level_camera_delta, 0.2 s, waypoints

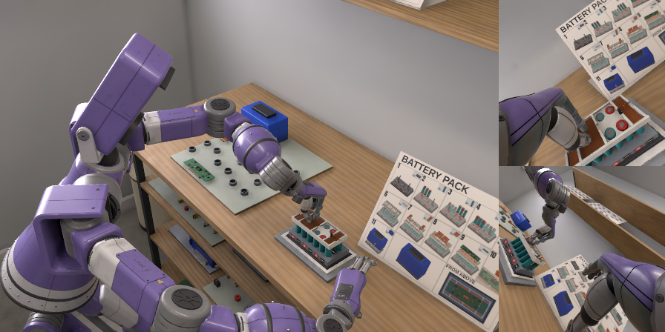R 222 954 861, 52 68 52, 15 -68 72, 96, tips 15 -12 123, 21 106 124, 4 106 125, -13 107 122. L 147 999 1171, 6 100 0, -83 5 -56, 0, tips 15 -33 125, 17 -52 126, 6 -43 71, -10 -40 64. Base. Camera 1105, -2 57 82, 100 3 0

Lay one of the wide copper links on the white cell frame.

R500499501t500500500i500500500m500500500r500500500 L500500500500500500501t500502499i499496500m500500500r500500500 B500500500
